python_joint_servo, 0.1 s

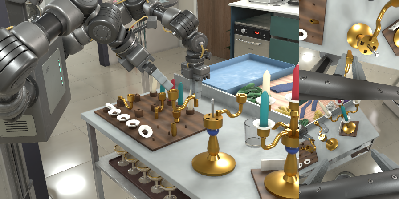R joints 146 54 -105 121 -69 18 144, 498 -277 525, 55 30 -78, 39 -92 -8, 110. L joints 115 9 -123 73 -70 32 11, 616 151 292, -1 1 -100, 62 -78 -1, 17. Torso joints 920. Camera 542 -1300 889, -6 92 -39, 100 4 -7
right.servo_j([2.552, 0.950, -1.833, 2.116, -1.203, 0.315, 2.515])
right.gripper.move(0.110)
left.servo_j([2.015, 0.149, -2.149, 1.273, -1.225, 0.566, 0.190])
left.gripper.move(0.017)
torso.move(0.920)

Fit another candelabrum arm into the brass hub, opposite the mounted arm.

right.servo_j([2.553, 0.950, -1.832, 2.118, -1.203, 0.316, 2.516])
left.servo_j([1.965, 0.003, -2.232, 1.033, -1.195, 0.670, 0.024])
left.gripper.move(0.010)
